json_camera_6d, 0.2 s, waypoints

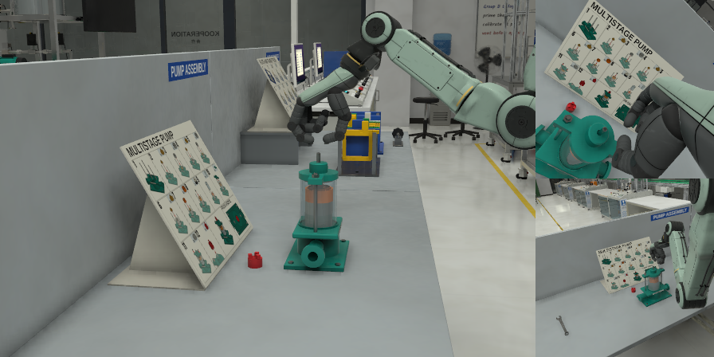R 107 -71 1421, 1 98 21, -98 -3 21, 6, tips 22 39 128, 24 75 131, 8 53 90, -14 49 80. Base. Camera 448, -1 -98 -20
{"arm": {"position": [0.107, -0.071, 1.421], "rotation": [-0.213, 0.206, -0.955, -0.977, -0.034, 0.211], "gripper": 0.006, "thumb": [0.022, 0.039, 0.128], "index": [0.024, 0.075, 0.131], "middle": [0.008, 0.053, 0.090], "ring": [-0.014, 0.049, 0.080]}, "base": [0.000, 0.000, 0.000]}

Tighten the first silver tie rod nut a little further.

{"arm": {"position": [0.105, -0.067, 1.406], "rotation": [-0.058, 0.202, -0.978, -0.998, 0.003, 0.060], "gripper": 0.006, "thumb": [0.022, 0.038, 0.128], "index": [0.024, 0.075, 0.130], "middle": [0.008, 0.053, 0.090], "ring": [-0.014, 0.049, 0.080]}, "base": [0.000, 0.000, 0.000]}
